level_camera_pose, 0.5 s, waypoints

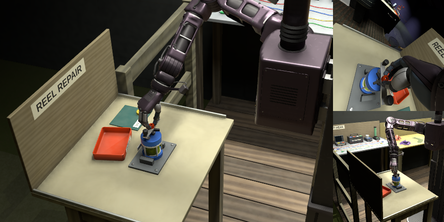R -102 943 1218, 0 100 0, -82 0 -57, 10, tips 12 28 104, 20 53 105, 5 50 105, -8 34 49, -18 33 44. Base. Camera 1075, -3 59 81, 100 6 0
R475736555500600500418500443010t500500500i500500500m500500500r500500500l500500500 B500500500

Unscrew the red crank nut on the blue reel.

R475736554500600500400500505020t501495500i500503500m500504500r500500501 B501500500
